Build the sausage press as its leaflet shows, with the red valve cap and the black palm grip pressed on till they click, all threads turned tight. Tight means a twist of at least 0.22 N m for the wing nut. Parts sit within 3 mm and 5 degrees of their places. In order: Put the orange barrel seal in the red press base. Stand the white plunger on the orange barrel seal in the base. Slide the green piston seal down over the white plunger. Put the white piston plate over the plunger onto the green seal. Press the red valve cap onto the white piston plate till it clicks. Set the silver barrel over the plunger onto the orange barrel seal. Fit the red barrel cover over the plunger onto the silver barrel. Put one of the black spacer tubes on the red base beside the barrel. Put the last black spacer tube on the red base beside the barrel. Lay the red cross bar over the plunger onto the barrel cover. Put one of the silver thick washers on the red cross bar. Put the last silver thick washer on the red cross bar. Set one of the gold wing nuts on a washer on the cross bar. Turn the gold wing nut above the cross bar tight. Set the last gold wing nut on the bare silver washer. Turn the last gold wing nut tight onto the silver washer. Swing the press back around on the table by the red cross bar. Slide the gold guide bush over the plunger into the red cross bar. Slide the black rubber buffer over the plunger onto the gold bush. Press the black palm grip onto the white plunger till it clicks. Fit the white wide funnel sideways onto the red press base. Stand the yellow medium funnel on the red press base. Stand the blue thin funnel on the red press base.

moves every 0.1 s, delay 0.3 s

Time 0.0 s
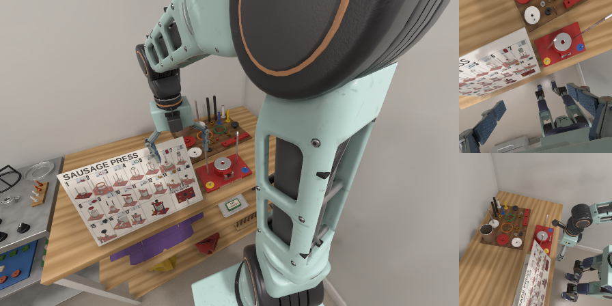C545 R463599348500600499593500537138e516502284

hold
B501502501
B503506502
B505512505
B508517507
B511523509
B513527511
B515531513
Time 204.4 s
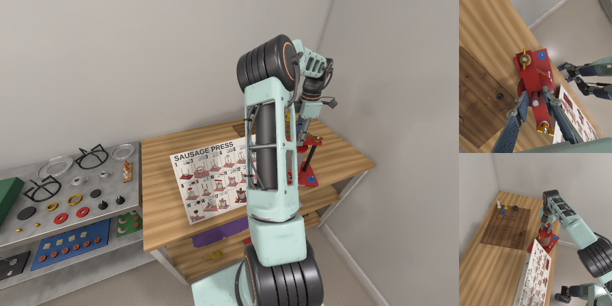C545 R574620395503600493498493400034e518529333

R492489507501496501500
R493489509501494501500
R493489509501494501500
R493489510501493501500
R493489511501491501500
R493490510501491501500
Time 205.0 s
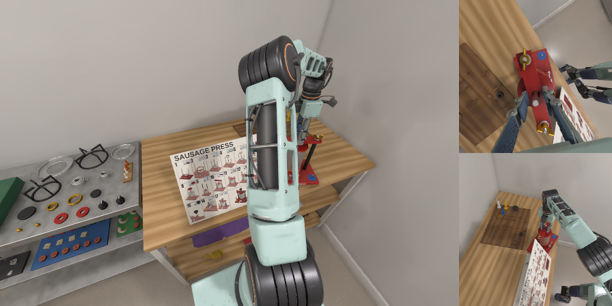C545 R575620397503600493504493400034e519529333

R492490508501493501500
R491490505501496501500
hold
hold
hold
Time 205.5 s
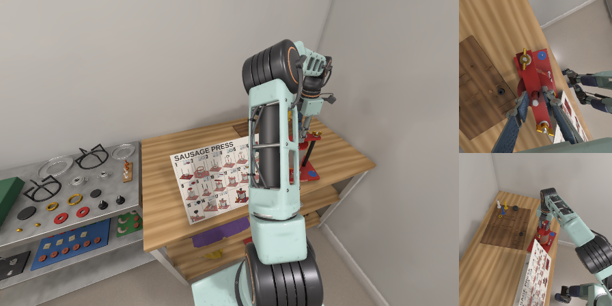C545 R576620400504600494515494401033e521531335

R491489506500496501500
R491489508500494501500
R492490510501491501500
R492490510501489501500
R492490511501489501500
R491489512500489501500
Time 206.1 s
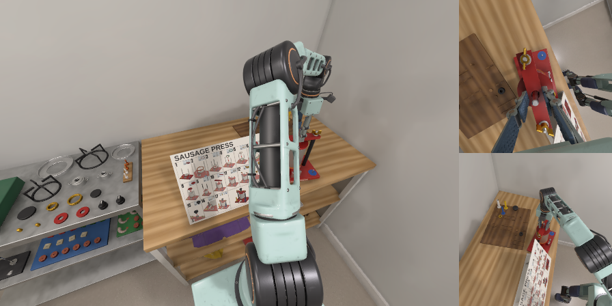C545 R576620401504600494519493402033e521532335

R490489511500489501500
R490490510501489501500
R490490508501492501500e498502502
R489490506500494501500
R491491503501496501500
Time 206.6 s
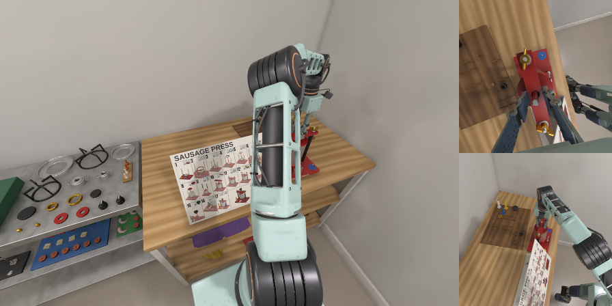C545 R577620405505600495533493406033e524534337

R493493499502498502500
R495495497502499503500
R496497498501499503500
R496498500501499503500
R497499500
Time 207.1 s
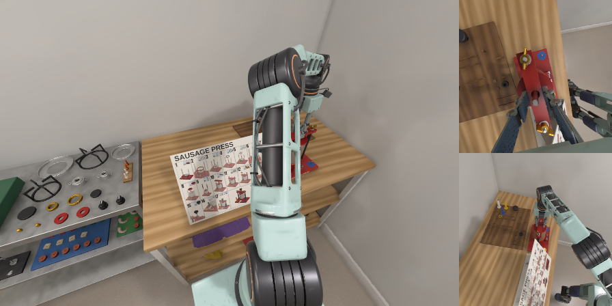C545 R578621407505600497542495410033e524534338

R498500500
R498500500501500503500
hold
hold
R498500500500499501513
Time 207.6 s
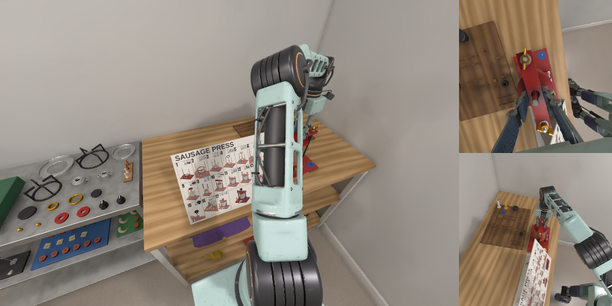C545 R579621406503600499542498409033e526533337

hold
hold
hold
R499502498
R496493497500499500500
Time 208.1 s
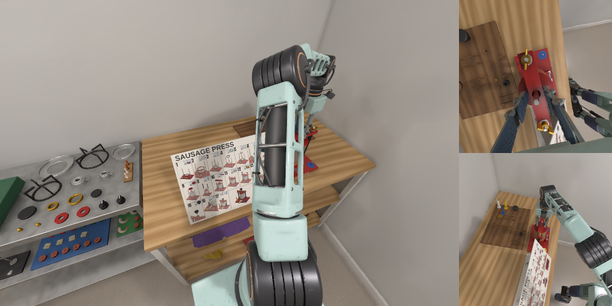C545 R579620407502600499543499410045e527533337

R492483497501498499500
R483475499501495498500
R474472504501493498500
R468478514501491498500
R465487524502489497500
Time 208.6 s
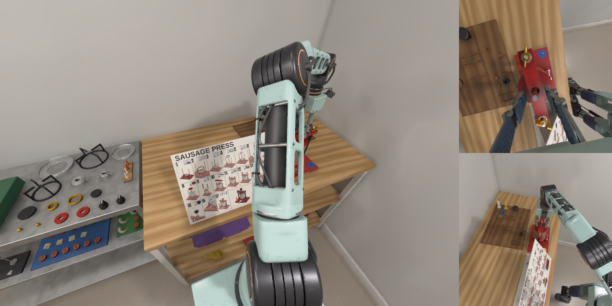C545 R577617406502600500544499410047e525531335

R466498530503488496500
R467506533504487496500
R471513529505488495500
R474518525505489495500
R480516517505491495500
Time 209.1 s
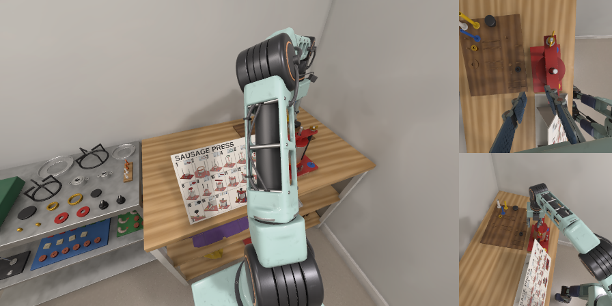C545 R561608414507600505560500420047e518528333

R488512512504493497500
R494505506
R499501502501499500500
hold
hold
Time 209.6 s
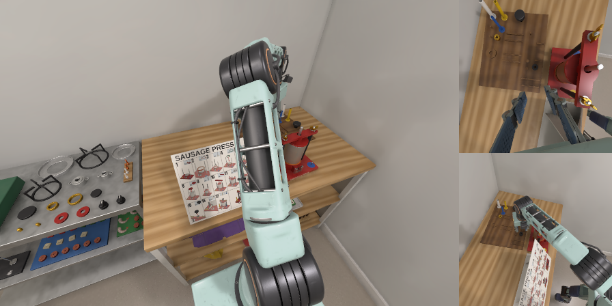C545 R549615426513598514573500432047e511531334

R500500500
B500498500
B500495500
B500492500
B500488500
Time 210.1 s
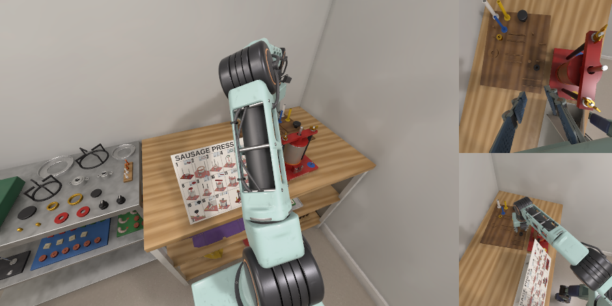C545 R548616427513598515574500433047e510531334

B500485500
B500481500
B500478500
B501475500
B501473500
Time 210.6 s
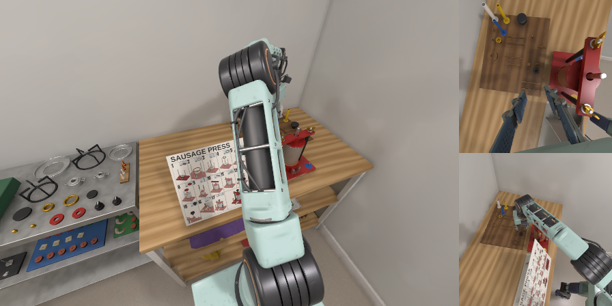C545 R548616427513598515574500433047e510531334

B500471500
B500468500
B500466500
B501464500
B501463500
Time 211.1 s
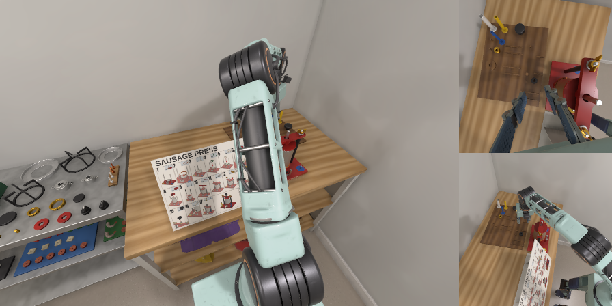C545 R548616427513598515574500433047e510531334

B500463500
B500462500
B500461500
B501461500
B501461500
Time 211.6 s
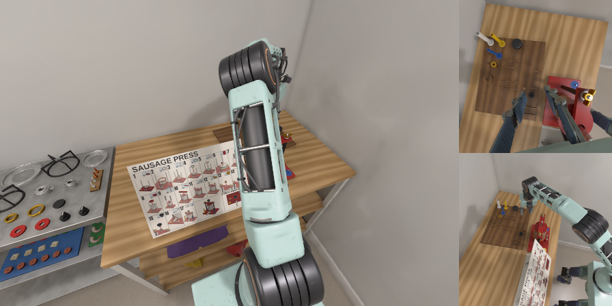C545 R548616427513598515574500433047e510531334

B501461500
B500463500
B500464500
B500466500
B500467500
